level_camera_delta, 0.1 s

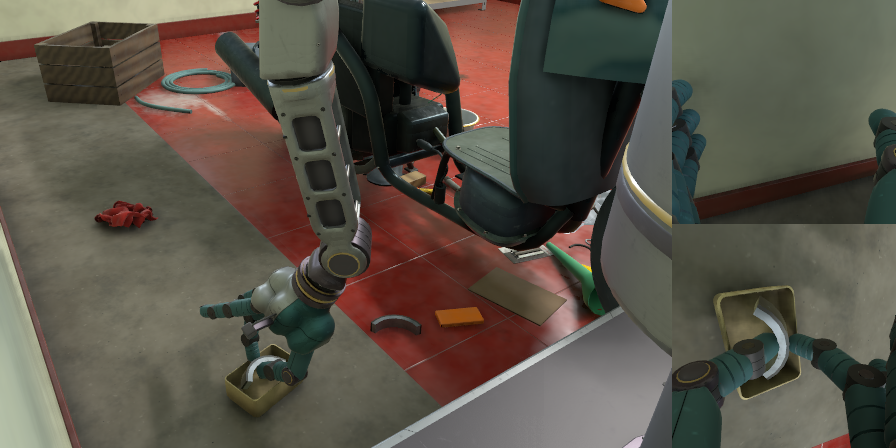R -141 787 823, -45 87 20, -59 -46 66, 8, tips 0 -20 231, 37 136 228, 0 16 234, -37 125 232. L 117 469 -32, -93 19 -30, -31 -3 95, 202, tips 0 120 232, 37 -117 234, 0 -117 234, -37 -117 234. Camera 853, 0 51 86, 100 0 0

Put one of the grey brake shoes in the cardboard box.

R501507500500500500492t500511495i500506496m500482493r500500500 L500500500500500500500
